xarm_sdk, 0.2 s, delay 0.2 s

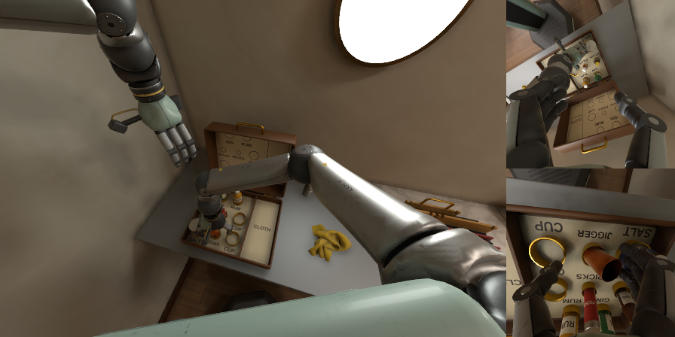R 430 107 58, 1 8 -100, 23 97 8, 95, tips 0 -54 145, 23 51 146, 0 59 147, -23 51 146. L 504 150 458, 0 -1 -100, 81 59 0, 73, tips 0 46 145, 23 -44 146, 0 -45 147, -23 -44 146. Base. Head -8 48. Camera 133 -10 765, 66 -9 -75, -14 -99 0
right.set_servo_cartesian([430.3, 107.1, 57.5, 175.6, -0.2, 166.9])
right.set_gripper_position(641)
right.move_thumb(0.0, -54.0, 145.4)
right.move_index(23.0, 50.6, 146.2)
right.move_middle(0.0, 58.8, 146.9)
right.move_ring(-23.0, 51.4, 146.4)
left.set_servo_cartesian([503.5, 150.5, 457.7, -180.0, 0.4, 126.0])
left.set_gripper_position(495)
left.move_thumb(0.0, 46.3, 144.8)
left.move_index(23.0, -44.4, 146.5)
left.move_middle(0.0, -44.8, 146.5)
left.move_ring(-23.0, -44.3, 146.4)
base.move(0.0, 0.0, 0.0)
head.move(-7.8, 48.0)

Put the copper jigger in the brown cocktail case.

right.set_servo_cartesian([435.0, 85.6, 89.8, 175.9, -0.1, 167.0])
right.set_gripper_position(692)
right.move_thumb(0.0, -51.9, 144.4)
right.move_index(23.0, 50.5, 145.8)
right.move_middle(0.0, 67.8, 145.8)
right.move_ring(-23.0, 51.1, 146.7)
left.set_servo_cartesian([503.9, 151.7, 457.4, -179.9, 0.5, 126.0])
left.set_gripper_position(491)
left.move_thumb(0.0, 45.9, 144.6)
left.move_index(23.0, -44.6, 146.1)
left.move_middle(0.0, -45.3, 146.5)
left.move_ring(-23.0, -44.4, 146.2)
